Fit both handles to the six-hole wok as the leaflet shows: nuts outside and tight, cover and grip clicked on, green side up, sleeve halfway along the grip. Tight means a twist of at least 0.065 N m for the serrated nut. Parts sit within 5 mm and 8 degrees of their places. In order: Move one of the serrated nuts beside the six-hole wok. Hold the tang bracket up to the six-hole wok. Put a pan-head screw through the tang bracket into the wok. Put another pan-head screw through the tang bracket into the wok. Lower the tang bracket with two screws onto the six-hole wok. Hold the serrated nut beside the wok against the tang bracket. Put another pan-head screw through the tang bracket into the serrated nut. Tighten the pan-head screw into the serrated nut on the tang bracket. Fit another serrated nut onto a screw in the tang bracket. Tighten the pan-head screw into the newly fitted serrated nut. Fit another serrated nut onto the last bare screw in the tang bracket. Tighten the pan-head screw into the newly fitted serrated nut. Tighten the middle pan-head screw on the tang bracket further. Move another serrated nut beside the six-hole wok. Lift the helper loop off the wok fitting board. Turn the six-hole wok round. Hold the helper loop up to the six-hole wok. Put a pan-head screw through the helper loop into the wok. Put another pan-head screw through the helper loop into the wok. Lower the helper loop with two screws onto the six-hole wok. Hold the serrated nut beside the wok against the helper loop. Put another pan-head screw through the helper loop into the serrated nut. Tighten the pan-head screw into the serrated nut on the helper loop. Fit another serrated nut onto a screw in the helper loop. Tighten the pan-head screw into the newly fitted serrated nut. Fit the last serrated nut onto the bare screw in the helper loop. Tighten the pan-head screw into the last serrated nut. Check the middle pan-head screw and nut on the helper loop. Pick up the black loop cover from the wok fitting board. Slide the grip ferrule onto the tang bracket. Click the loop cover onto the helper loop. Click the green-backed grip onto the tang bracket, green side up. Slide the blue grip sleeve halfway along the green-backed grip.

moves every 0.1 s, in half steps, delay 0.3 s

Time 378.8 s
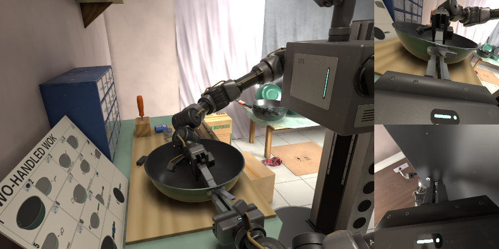C521 R514600381536532412505593536008e526566494 L515602379463502593593500537007e600561313

L498498501486488533500
L498498501486488533500
L498498501486488533500
L498498501486488533500
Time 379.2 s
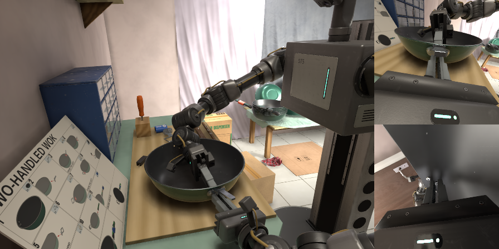C521 R514600381536532412505593536008e526566494 L515602379457502590590515542007e602561312

L498498501486490531500
L498498501490494522500
hold
hold
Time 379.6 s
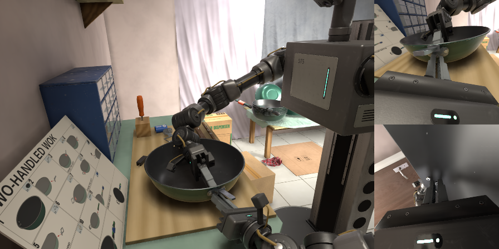C521 R514600381536532412505593536008e526565494 L514602379449500586580538547007e604562311

L501498502500500500510
L501498502500500500505
hold
hold
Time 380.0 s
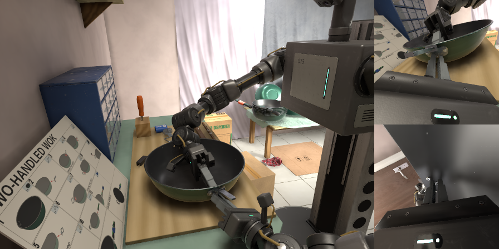C521 R514600381536532412504593536008e526565494 L514602379447499585574548547007e604562311

L500502500
hold
L500500500501500497500
L502500499505504487500
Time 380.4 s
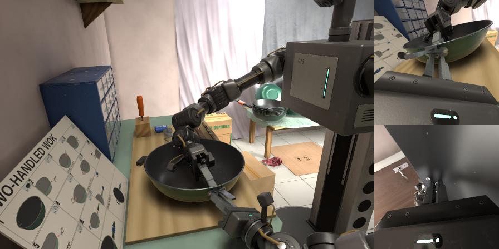C521 R514600381536532412504593536008e526565494 L514602379447498585574548547012e604562311

L502500499511510475500
L501502502514512469500
L501502502514512467500
L503500501514512467500
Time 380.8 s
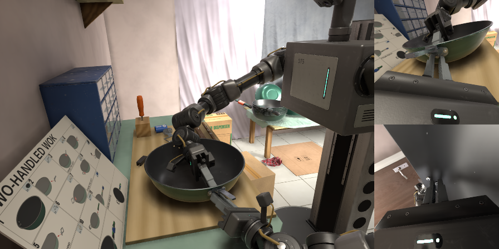C521 R514600381536532412504593536008e526565494 L514602379448499585576544547012e604562311

L503498501514512467500
L503500501514512467500
L501500502513512470500
L500500500513512470500
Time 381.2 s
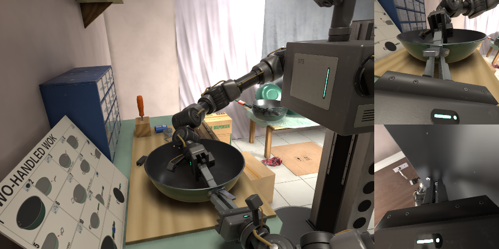C521 R514600381536532412504593536008e526565494 L515602379456502590588521543012e602561311

L501500502514512467500
L503500501514512467500
L503500501514510467500
L503498501514510467500
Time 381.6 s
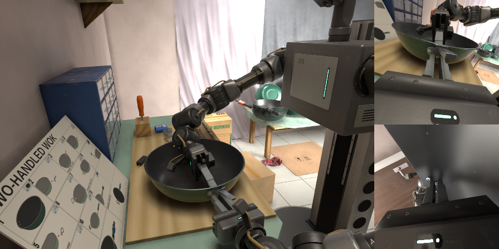C521 R514600381536532412504593536008e526565494 L515602379464503593593497536012e600562313

L501500502514512467500
L501498502514512469500
L503498501513510470500
L503498501507506481500
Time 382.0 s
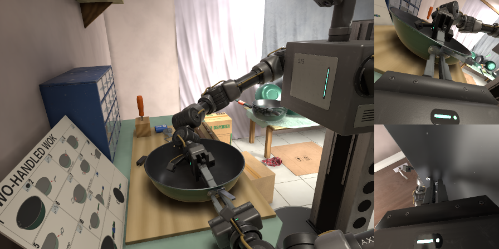C521 R514600381536532412504593536008e526565494 L515602380472501596592472527012e597563314

L500500500503504492500
hold
hold
hold
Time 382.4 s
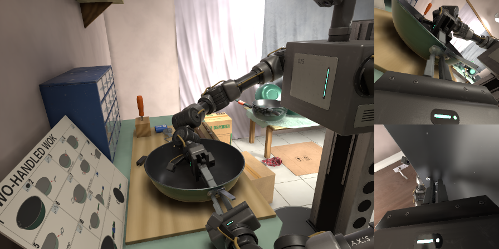C521 R514600381536532412504593536008e526565494 L516602380479498598586453518012e595565316

L500500500498498501488
hold
L498500501500500500500
L498500501
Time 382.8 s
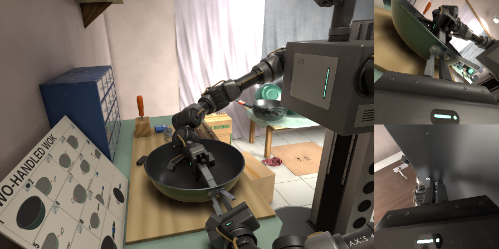C521 R514600381536532412504593536008e526565494 L516602380480498598586452517012e594565317

L498500501498498505500
L498500501494494516500
L498500501491490524500
L498500501488490526500
